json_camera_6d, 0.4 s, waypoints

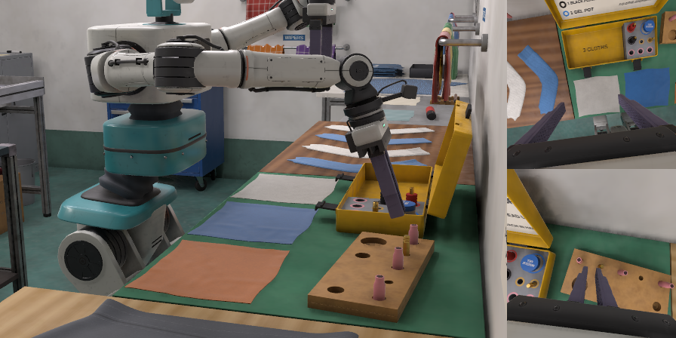R 258 71 1267, 33 93 13, -27 23 -94, 19. L 165 -235 1716, 1 97 23, -28 23 -93, 128. Base. Camera 1265, -1 -97 -23
{"right": {"position": [0.258, 0.071, 1.267], "rotation": [0.904, -0.272, -0.329, -0.272, 0.227, -0.935], "gripper": 0.019}, "left": {"position": [0.165, -0.235, 1.716], "rotation": [0.960, 0.058, -0.274, -0.280, 0.225, -0.933], "gripper": 0.128}, "base": [0.000, 0.000, 0.000]}

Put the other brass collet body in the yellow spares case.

{"right": {"position": [0.266, 0.104, 1.241], "rotation": [0.900, -0.278, -0.334, -0.278, 0.223, -0.934], "gripper": 0.019}, "left": {"position": [0.165, -0.235, 1.716], "rotation": [0.960, 0.059, -0.274, -0.280, 0.226, -0.933], "gripper": 0.128}, "base": [0.000, 0.000, 0.000]}
